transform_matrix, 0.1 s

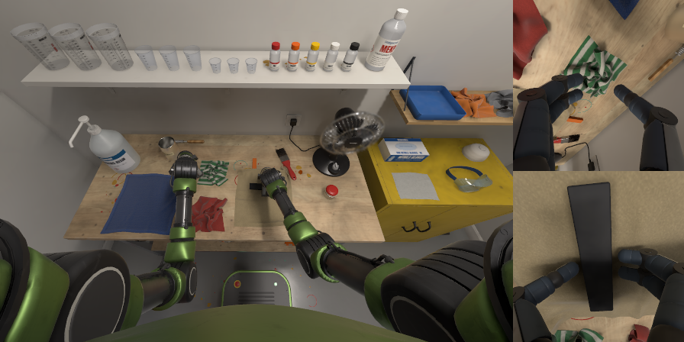R 574 -43 909, 0 7 -100, -100 0 0, 47, tips 0 -32 130, 12 31 131, -12 31 130. L 600 286 1062, 34 0 -94, 81 50 29, 40, tips 0 29 145, 12 -28 146, -12 -28 146. Base. Head 0 58. Camera 103 1 1836, 53 0 -85, 0 -100 0
right matrix: 0.002 -1.000 0.003 0.574 -0.998 -0.002 0.068 -0.043 -0.068 -0.003 -0.998 0.909; gripper: 0.047; thumb: 0.000 -0.032 0.130; index: 0.012 0.031 0.131; middle: -0.012 0.031 0.130
left matrix: -0.472 0.815 0.338 0.600 0.865 0.501 -0.001 0.286 -0.170 0.292 -0.941 1.062; gripper: 0.040; thumb: 0.000 0.029 0.145; index: 0.012 -0.028 0.146; middle: -0.012 -0.028 0.146
base: 0.000 0.000 0.000
head: 0.001 1.013

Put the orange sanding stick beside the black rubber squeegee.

right matrix: -0.007 -1.000 0.002 0.574 -0.998 0.007 0.059 -0.043 -0.059 -0.002 -0.998 0.919; gripper: 0.046; thumb: 0.000 -0.032 0.129
left thumb: 0.000 0.030 0.146; index: 0.012 -0.029 0.147
